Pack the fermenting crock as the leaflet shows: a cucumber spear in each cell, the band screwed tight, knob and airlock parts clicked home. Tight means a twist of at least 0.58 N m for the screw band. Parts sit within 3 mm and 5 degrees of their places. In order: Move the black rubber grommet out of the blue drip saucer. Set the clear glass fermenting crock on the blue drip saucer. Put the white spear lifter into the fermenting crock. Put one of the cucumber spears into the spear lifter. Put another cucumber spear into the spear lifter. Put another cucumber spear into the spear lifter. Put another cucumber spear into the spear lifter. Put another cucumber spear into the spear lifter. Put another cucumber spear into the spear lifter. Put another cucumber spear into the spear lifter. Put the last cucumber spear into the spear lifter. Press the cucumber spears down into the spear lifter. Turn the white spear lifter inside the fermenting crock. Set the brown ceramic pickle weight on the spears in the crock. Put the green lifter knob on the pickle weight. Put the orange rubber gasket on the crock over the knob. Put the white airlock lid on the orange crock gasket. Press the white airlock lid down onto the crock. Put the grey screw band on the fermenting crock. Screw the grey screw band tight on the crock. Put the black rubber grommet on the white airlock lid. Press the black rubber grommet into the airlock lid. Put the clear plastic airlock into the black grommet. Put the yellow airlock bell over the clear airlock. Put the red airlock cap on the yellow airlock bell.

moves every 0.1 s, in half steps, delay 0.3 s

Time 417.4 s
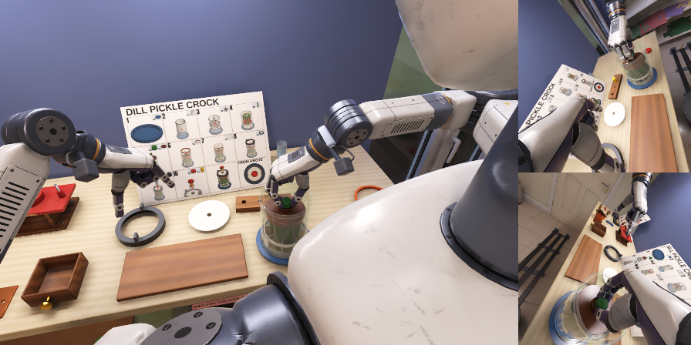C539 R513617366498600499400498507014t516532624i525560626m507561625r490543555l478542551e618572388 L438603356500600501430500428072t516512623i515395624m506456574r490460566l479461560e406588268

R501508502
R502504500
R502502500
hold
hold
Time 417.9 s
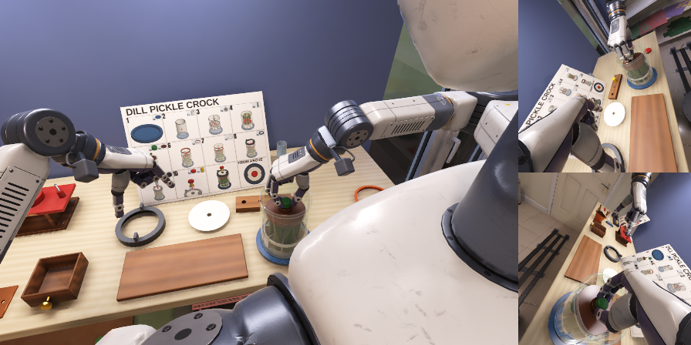C539 R513617366497600499400497507014t516532624i525560625m507561625r490543555l478542551e618573388 L438603355500600501430500428072t516512623i515395624m506456574r490460566l479461560e406588268

R500506500
R500510502
R502512500
R502514500
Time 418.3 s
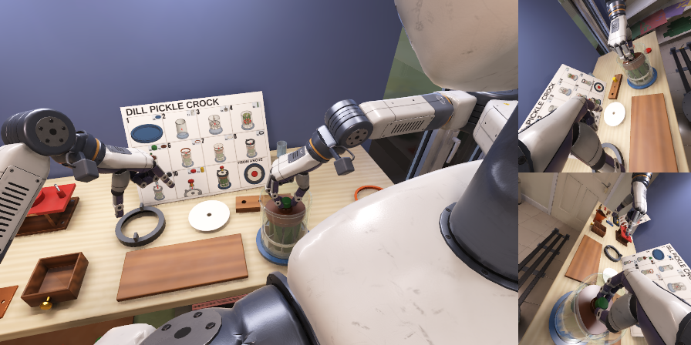C539 R513617366498600499400498507014t516532624i525560625m507561625r490543555l478542551e618573388 L438603356500600500430500428072t516512623i515395624m506456574r490460566l479461560e406588268

R502518500
R501520502
hold
hold
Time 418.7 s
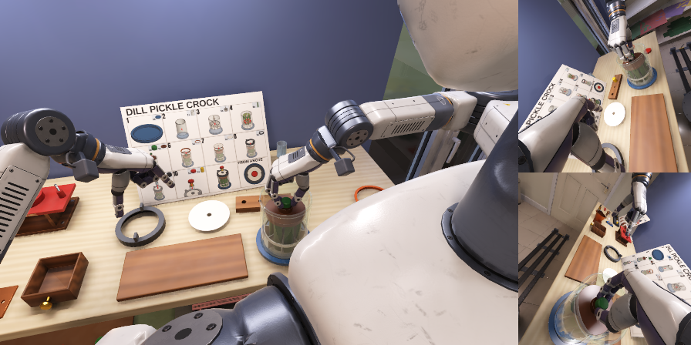C539 R513617366497600499400497507014t516532624i525560625m507561625r490543555l478542551e618573388 L438603355500600501430500428072t516512623i515395624m506456574r490460566l479461560e406588268

R502512500
R502504500
R502502500
hold
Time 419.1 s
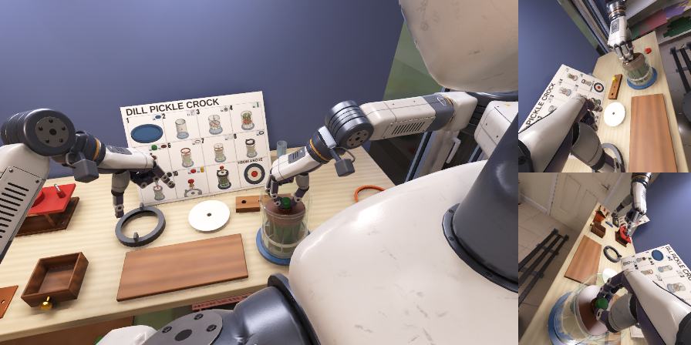C539 R512617366496600499400496507013t516532624i524559625m507561624r490543555l478542551e618573388 L438603355500600501430500428072t516512623i515395624m506456574r490460566l479461560e406588268

hold
hold
hold
hold
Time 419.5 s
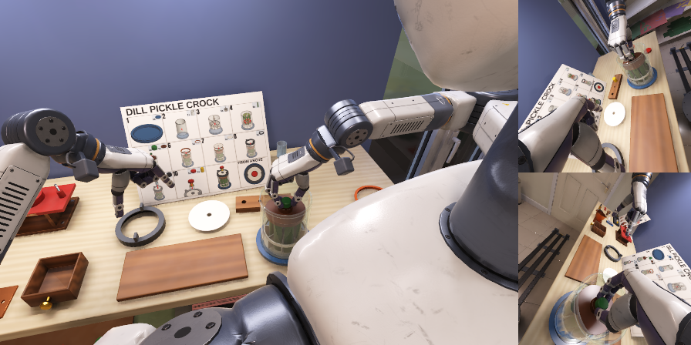C539 R513617366498600499400498507014t516532624i525560625m507561625r490543555l478542551e618573388 L438603356500600500430500428072t516512623i515395624m506456574r490460566l479461560e406588268

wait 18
R502502500t502528489i497484494m498487494
R502500500t501512497i498493498m499494498
R500494500t500499500i500501500m500501500
R500484500t500497500i499503500m501503500
R500476502t500497500i500504500m501504500
R498472500
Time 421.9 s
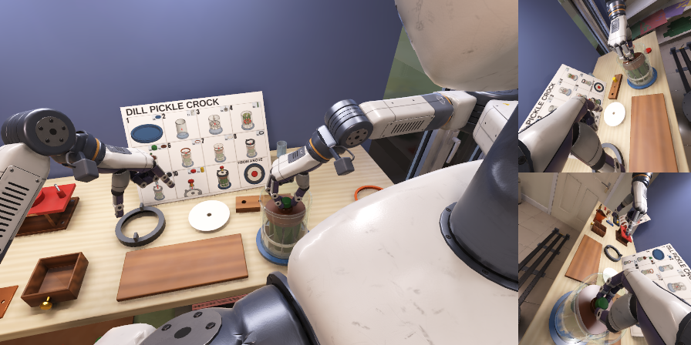C539 R513617366498600499400498507014t516532624i525560625m506561625r490543555l478542551e618573388 L438603356500600500430500428072t516512623i515395624m506456574r490460566l479461560e406588268

R487480501500500498500t500499500
R475490500503500497500i500502500m500499500r500498502l500499502
R471498501503500497500i499501500m499500500r500499504l500499503
R477502501r500498507l501498506
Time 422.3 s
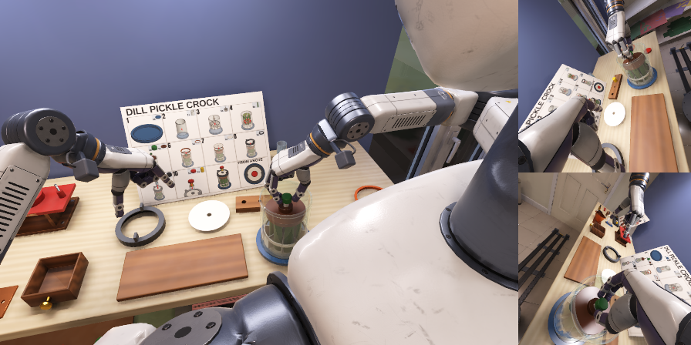C539 R513613366498600499400498507022t516528624i525564626m507565625r490543555l478542551e616570388 L438603356500600500430500428072t516512623i515395624m506456574r490460566l479461560e406588268

R489506502t499500500l501499503
R498510501r500500504
R500516500r500500502l500500502
R498518501t499503500r500500502e498500500
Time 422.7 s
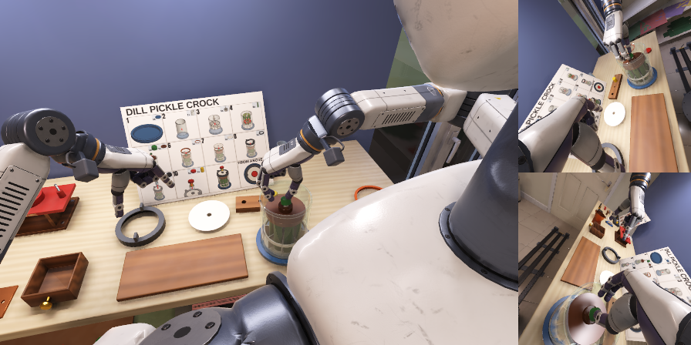C539 R508612366500600500400500507024t516526624i524566626m506565625r490542559l478541554e611569390 L438603356500600500430500428072t516512623i515395624m506456574r490460566l479461560e406588268

R500516500t500501500
R500518500t500502500r500499501l500500501
Rr500499501
R500518502t501502500
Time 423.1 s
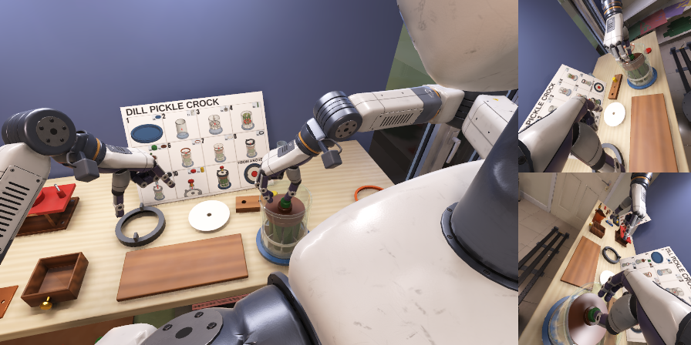C539 R508613366500600500400500507025t515526624i524566626m506566625r490541564l478540557e611569390 L438603356500600501430500428072t516512623i515395624m506456574r490460566l479461560e406588268

Rl501499501
Rt501503500
hold
Rt501503501
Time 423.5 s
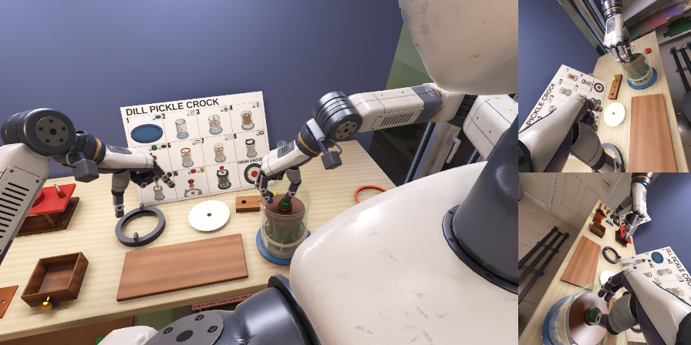C539 R508613366500600501400500507024t514527624i524566626m506566625r490540565l478540558e611569390 L438603355500600501430500428072t516512623i515395624m506456574r490460566l479461560e406588268

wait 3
R500518502t502503500
R500508502
R501494502
R518474511t502503499
R540456522500500502500t501501499
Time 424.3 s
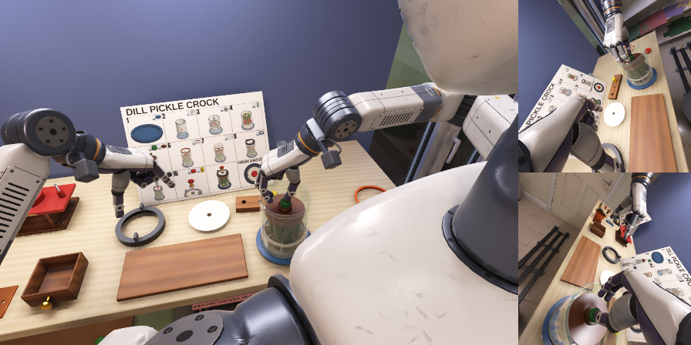C539 R508613366501600501400501507023t514527625i524566626m506566625r490540565l479539559e610569390 L438603355500600501430500428072t516512623i515395624m506456574r490460566l479461560e406589268

R575462537t499498499
R605482549r500500501l500500501
R622498559t499498500
R623506561
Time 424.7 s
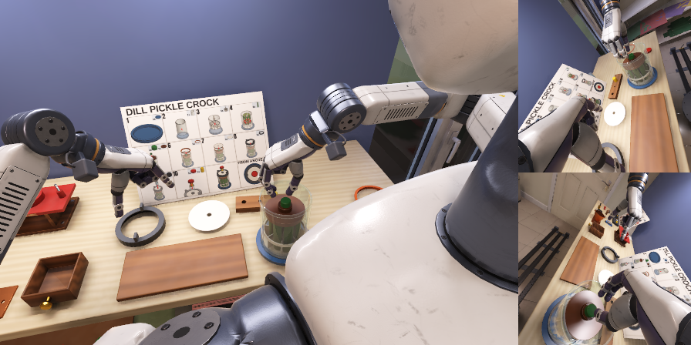C539 R511609368500600500400500507020t516530624i524566626m506566625r490540565l479539559e615567389 L437603356500600500430500428072t516512623i515395624m506456574r490460566l479461560e406589268

R619518560e612500422
R614530557
R610546554
R605562550
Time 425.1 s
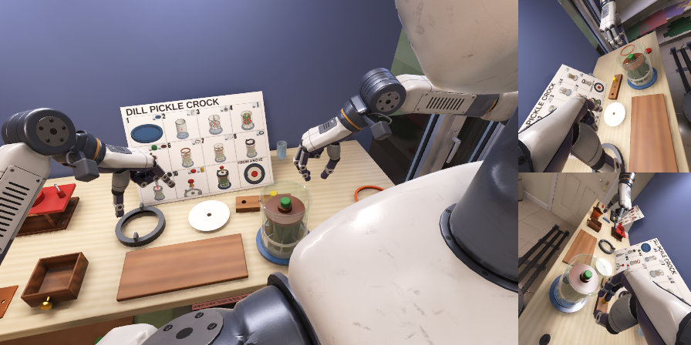C539 R533607379500600500400500507023t515528624i524566626m506566625r490540566l479539560e639568378 L438603356500600501430500428072t516512623i515395624m506456574r490460566l479461560e406589268

R601576550
R597582549
R593584548
R592582545
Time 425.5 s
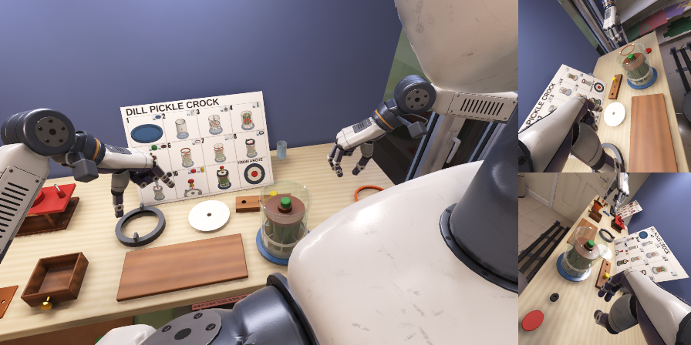C539 R555615389500600500400500507023t515528624i524566626m506566625r490540566l479539560e656569362 L438603356500600501430501428072t516512623i515395624m506456574r490460566l479461560e406588268

R587578542
R573570537
R548558524
R522544510
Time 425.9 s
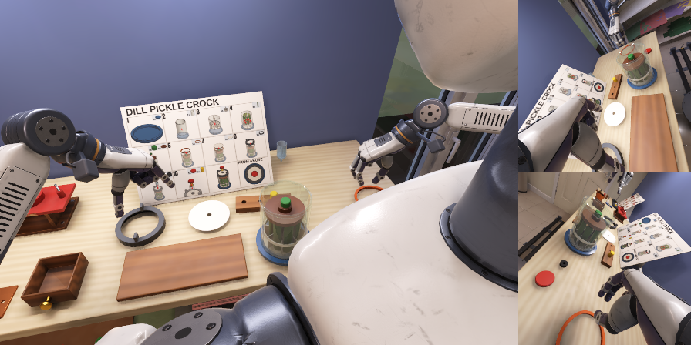C539 R574632399500600500400500507023t515528624i524566626m506566625r490540566l479539560e663570353 L438603356500600501430500428072t516512623i515395624m506456574r490460566l479461560e406588268

R504524501
hold
hold
R500500500
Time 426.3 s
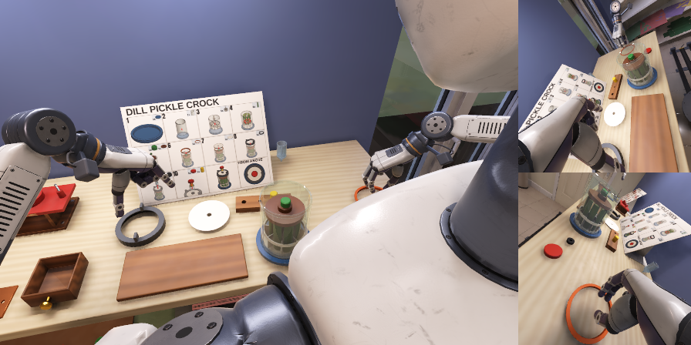C539 R585643404500600500400500507023t515528624i524566626m506566625r490540566l479539560e664571351 L438603356500600500430500428072t516512623i515395624m506456574r490460566l479461560e406588268

hold
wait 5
R500508500t500496500i500504499m500504500
R500520500t500484500i500516499m500516500
R500534500t500481500i500519500m500519500
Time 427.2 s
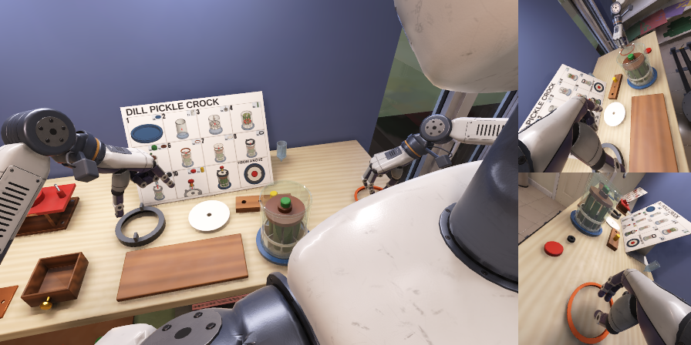C539 R585644404500600500400500507023t515528624i524566626m506566625r490540566l479539560e664571351 L438603356500600500430500428072t516512623i515395624m506456574r490460566l479461560e406588268

R500542502
R500538500
R500528500
R500516500
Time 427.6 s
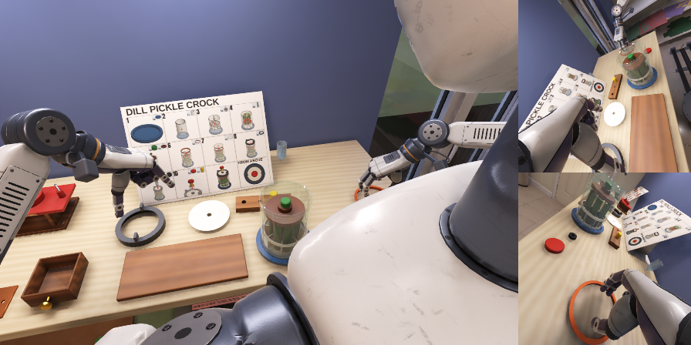C539 R585649404500600500400500507054t515513624i524582625m506582625r490540566l479539560e664572352 L438603356500600500430500428072t516512623i515395624m506456574r490460566l479461560e406588268

hold
hold
hold
Ri500501500
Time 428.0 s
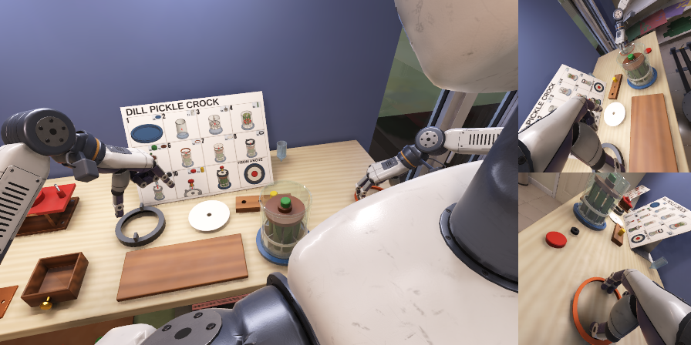C539 R584653404500600500400499507062t515508624i524585625m506585625r490540566l479539560e663573353 L438603355500600501430500428072t516512623i515395624m506456574r490460566l479461560e406588268

R500502502500500500500
Rm501501501
Rt500501501
Rt499501501i500501500
R500500500m500502501
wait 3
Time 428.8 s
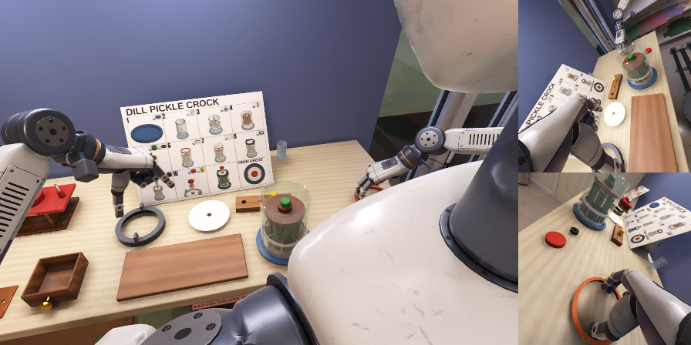C539 R584653404499600500400499507062t516508625i524586625m507585625r490540566l479539560e663573353 L438603356500600501430500428072t516512623i515395624m506456574r490460566l479461560e406588268

Rt499492500i500508500m500511500
Rt499490499m500513499
Rt500491499m500513499
Rm499509499
Rt501493499i500502500
Rt501491499m499508500
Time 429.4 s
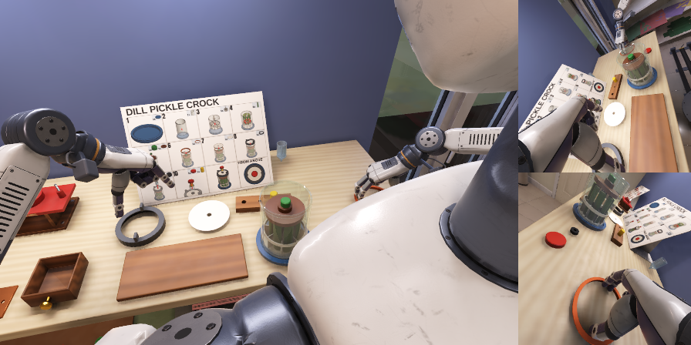C539 R584653404499600500400499507072t514505625i524592626m507592625r490540566l479539560e663573353 L438603356500600500430500428072t516512623i515395624m506456574r490460566l479461560e406588268

R500502500t501490499
R500504500t501489499m500508500
R502504500499500498500t501488498i500502499
R502500500t501487498m500509499
R502494500t501486498
R502486499t501485498
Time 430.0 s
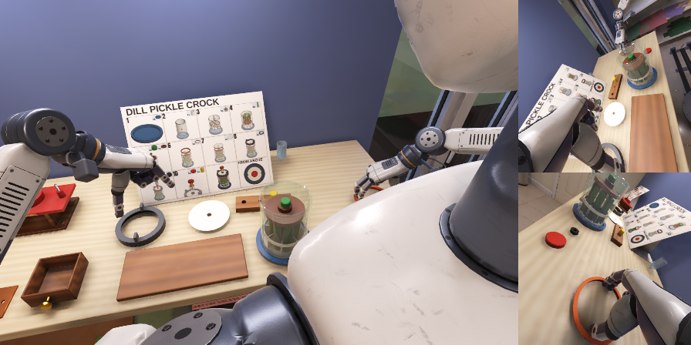C539 R584653404499600501400499507073t515505625i524593626m506593625r490540566l479539560e663573353 L438603356500600501430500428072t516512623i515395624m506456574r490460566l479461560e406588268

R502482499t501485498i500503500
R500486500t501484497m499510500
Rt501484497
Rt501484497m499512500
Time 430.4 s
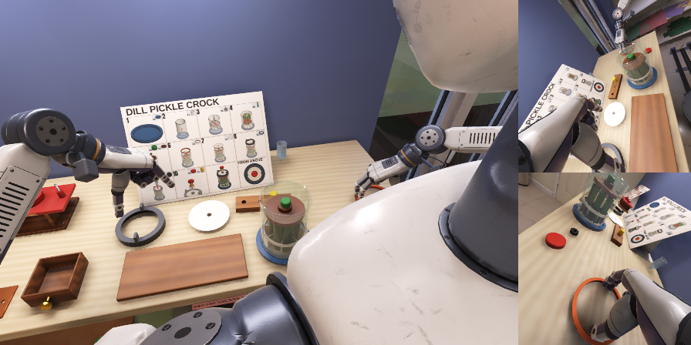C539 R585652404500600500400500507074t515504625i524593625m506592625r490540566l479539560e663573353 L438603356500600500430500428072t516512623i515395624m506456574r490460566l479461560e406588268

Rt501484497
Ri501504500m500513500
Rt501483496m500514500
hold
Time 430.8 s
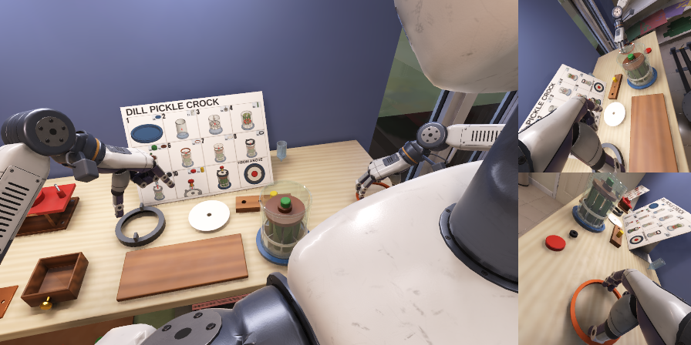C539 R585650404500600500400500507075t515502625i523593625m506591625r490540566l479539560e663573353 L438603356500600500430500428072t516512623i515395624m506456574r490460566l479461560e406588268

Rt501482496m500515499
Rt501481496i501505499
Rm499516498
Rt502482495
Rt502483495m499517498
Rt502485496i501506499
Rt502485497m499518498
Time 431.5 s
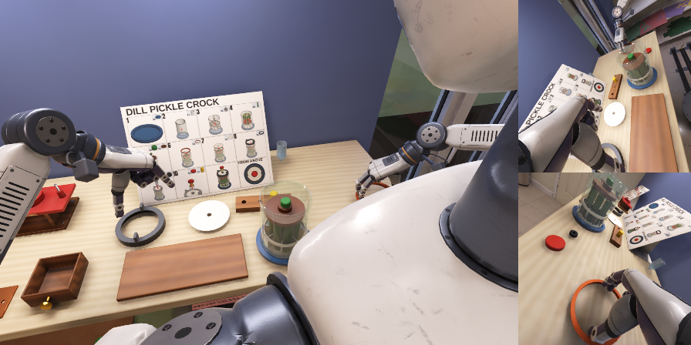C539 R585650404500600500400500507075t514502625i524593626m507591626r490540566l479539560e663573353 L438603356500600500430500428072t516512623i515395624m506456574r490460566l479461560e406588268

R498496500i501505499
R495488497t502484497
R485476492i500504499m499517498
R471458485498500501500
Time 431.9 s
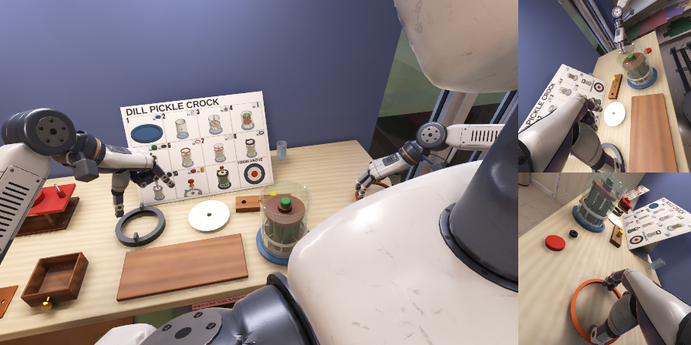C539 R585650404500600500400500507075t515504624i524595626m506593625r490540566l479539560e663573353 L438603356500600500430500428072t516512623i515395624m506456574r490460566l479461560e406588268

R456442477t502483497i500503499
R443428472496500501500
R434416467495500503500i500502499m500517498
R429410464493500502500
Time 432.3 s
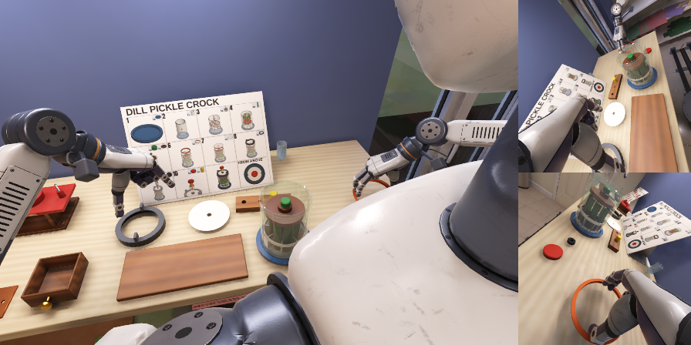C539 R581644402500600499400500507075t516505624i524595625m506594625r490540566l479539560e663572352 L438603356500600500430500428072t516512623i515395624m506456574r490460566l479461560e406588268

R429412464493500502500i500501500
R429412464
R429414464495500503500
R423418461493500502500i501500500e464490547
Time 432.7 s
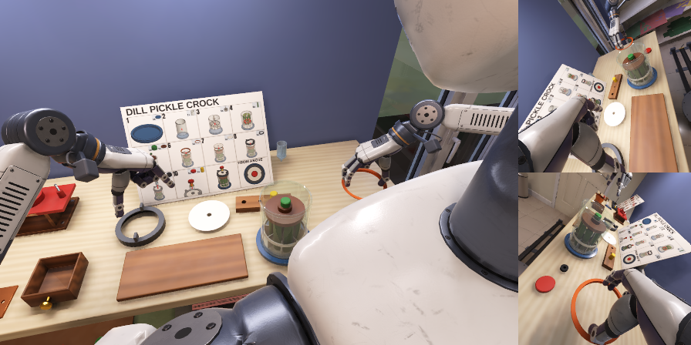C539 R568628395498600496400499507075t516505624i524596624m506593625r490540566l479539560e662571355 L438603356500600500430500428072t516512623i515395624m506456574r490460566l479461560e406588268

R418428457493500502500e456486553
R411444453493500502500i500499500
R405458452495500503500
R397474448495500503500i499499501
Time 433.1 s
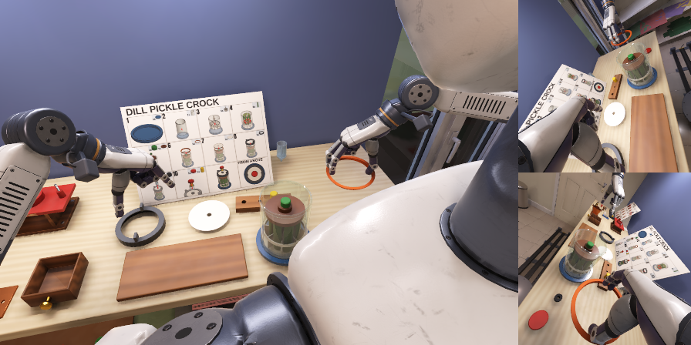C539 R551610386497600492400497507075t516505624i524595625m506593625r490540566l479539560e654569365 L438603356500600500430500428072t516512623i515395624m506456574r490460566l479461560e406588268

R396488446495500503500m500518498
R394496445493500504500i500499500
R401500449i500499500
R414502454495500503500e414496541
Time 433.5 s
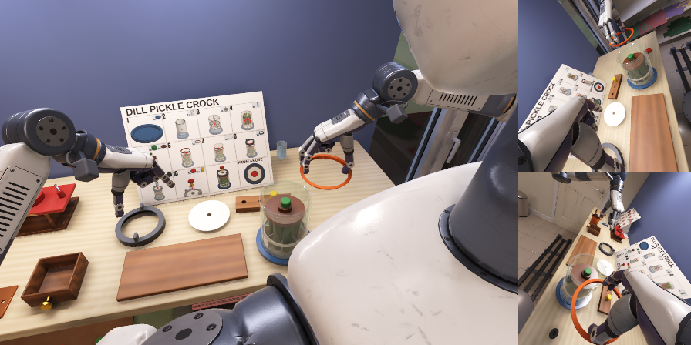C539 R534604378496599489400497507074t516505624i524595625m506593625r490540566l479539560e643569375 L438603356500600500430500428072t516512623i515395624m506456574r490460566l479461560e406589268

R435506463
R464514481
R487520493
hold
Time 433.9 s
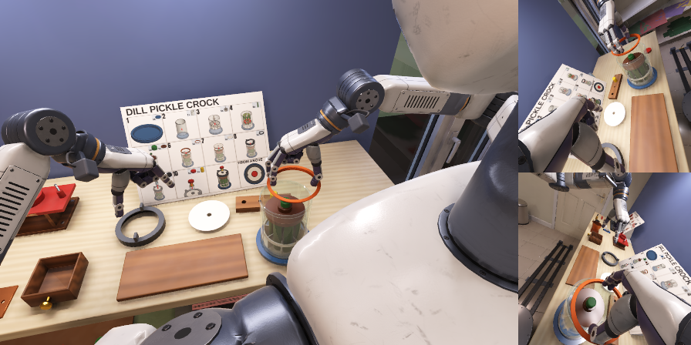C539 R515604368494599485400495507074t516505624i524594625m507593625r490540566l479539560e625569385 L438603356500600500430500428072t516512623i515395624m506456574r490460566l479461560e406589268

R502504500500500502500
Rm499518498
hold
Rm499518497
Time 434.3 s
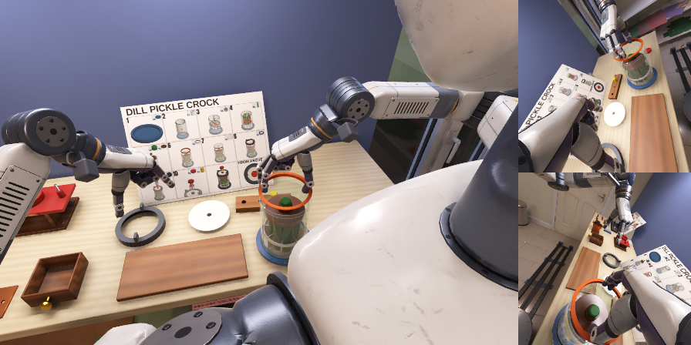C539 R512606366494599485400495507074t516505624i524594626m507593625r490540566l479539560e620570387 L438603356500600500430500428072t516512623i515395624m506456574r490460566l479461560e406588268

hold
Rm499519497
hold
hold
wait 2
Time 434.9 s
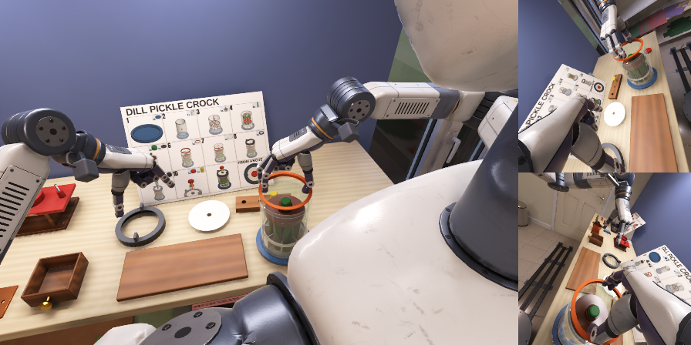C539 R512606366493599484400494507074t516505624i524594626m506594625r490540566l479539560e620570387 L438603356500600500430500428072t516512623i515395624m506456574r490460566l479461560e406588268

Rm500519498
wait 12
Rm499520498
hold
hold
R502510500496500501500
R504520501494500501500
R503518503
R501508502
R500504500
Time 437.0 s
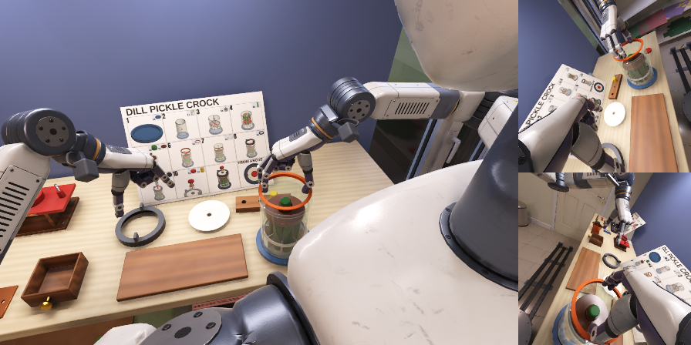C539 R512607366493598484400494507074t516505624i524594626m506594626r490540566l479539560e620571387 L438603356500600500430500428072t516512623i515395624m506456574r490460566l479461560e406588268

R500508498
R500510498
R500508500
R500508500m500519497
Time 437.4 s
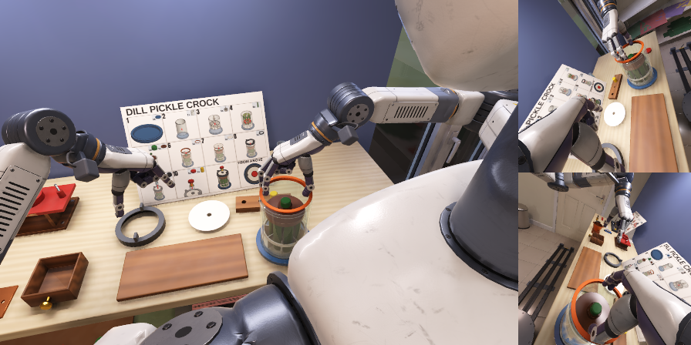C539 R513609366493598482400494508074t516505624i524594626m506594626r490540566l479539560e621572386 L438603356500600500430500428072t516512623i515395624m506456574r490460566l479461560e406588268

R500508500
hold
hold
hold
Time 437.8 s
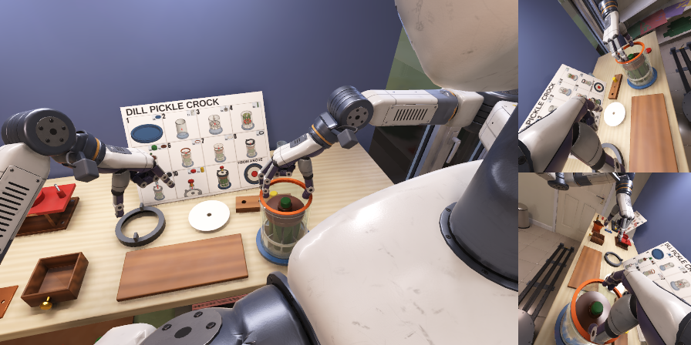C539 R513611366493598482400494508074t516505624i524594626m506594626r490540566l479539560e621573386 L438603356500600500430500428072t516512623i515395624m506456574r490460566l479461560e406588268

hold
hold
hold
hold
hold
hold
hold
hold
hold
Rm499520497
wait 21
Rt501487497m499516498
Rt500498500i500496500m499500500
Rt499500501m500496500
Rt499501501i500496500
Ri500496500m500495500
R500492500t500503500i500496500m500495500 L503506505
R500476500t500501500i500499500m500499500 L507518512
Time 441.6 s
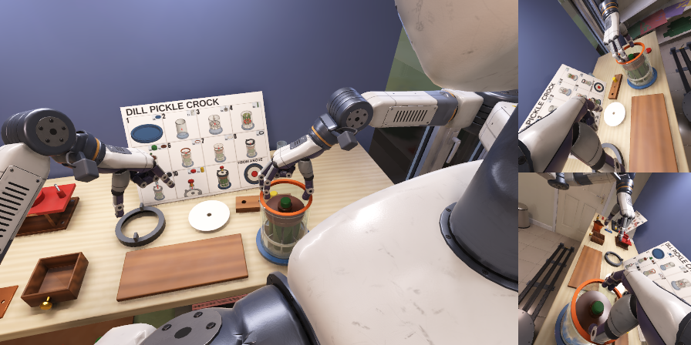C539 R513612366493598482400494508070t515505624i524590626m506591625r490540566l479539560e621573386 L438603356500600500430500428072t516512623i515395624m506456574r490460566l479461560e406588268

R518462513500502500500t501518499i499492500m500491499r500501498l500500499 L514540528500502498500
R549454528502508499500t500503500i500499500m500499500r500501500l501500500 L522562545502504499500
R583464549505512497500t500512499i500493500m500493499r500500498l500500499 L531582559502506499500
R606480561507516496500t499491500i501502499m500502500r500500501l500500501e600478446 L539596569503506497500
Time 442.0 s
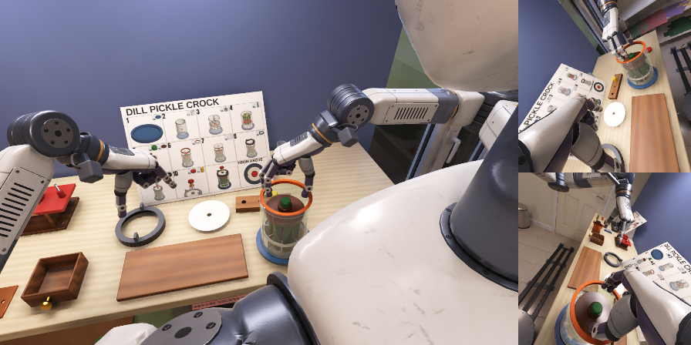C539 R513609366493598482400494508065t515508624i524587626m506588625r490540566l479539560e621573386 L439605357500600501430500428072t516512623i515395624m506456574r490460566l479461560e406589269

R619494568508518494500i500502500 L541604576503506497500
R621498571510518494500r500500501 L539606576503506497500
R621500571510518494500 L536602571502506499500
R621500571508516494500 L532594563504504499500
